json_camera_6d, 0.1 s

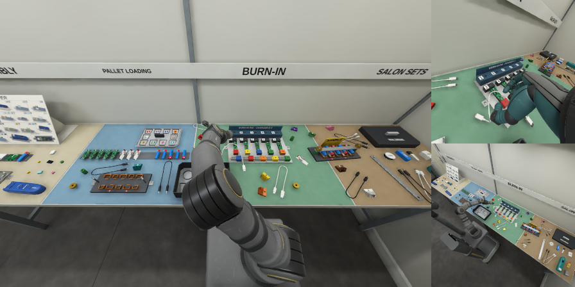R 39 -26 753, -22 27 94, 90 -31 30, 15, tips 14 20 91, 14 59 91, 6 36 62. Base. Head 0 48. Camera 699, 0 -67 -74
{"arm": {"position": [0.039, -0.026, 0.753], "rotation": [-0.374, -0.910, 0.178, 0.901, -0.311, 0.302], "gripper": 0.015, "thumb": [0.014, 0.020, 0.091], "index": [0.014, 0.059, 0.091], "middle": [0.006, 0.036, 0.062]}, "base": [0.000, 0.000, 0.000], "head": [0.000, 0.839]}

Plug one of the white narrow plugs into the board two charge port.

{"arm": {"position": [0.041, 0.000, 0.782], "rotation": [-0.374, -0.910, 0.178, 0.901, -0.311, 0.302], "gripper": 0.015, "thumb": [0.014, 0.020, 0.090], "index": [0.014, 0.059, 0.091], "middle": [0.006, 0.036, 0.062]}, "base": [0.000, 0.000, 0.000], "head": [-0.001, 0.839]}
